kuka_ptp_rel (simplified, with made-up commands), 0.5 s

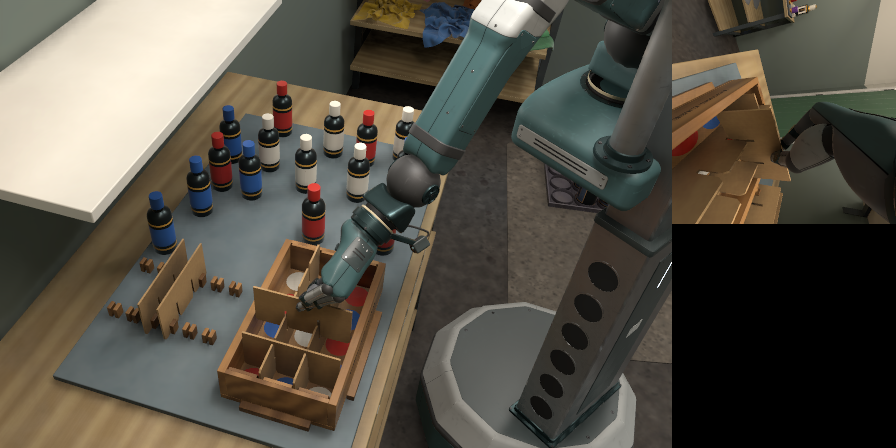R joints -89 49 98 -24 -48, 87 685 944, 45 44 -77, -58 81 12, 0, tips 15 39 124, 16 52 126, 7 45 63. Torso joints 698. Base. Camera -409 1058 1690, 55 -47 -69, -62 -78 4

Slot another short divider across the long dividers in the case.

PTP_REL {A1 0.00, A2 2.20, A3 -0.76, A4 -1.43, A5 0.00}
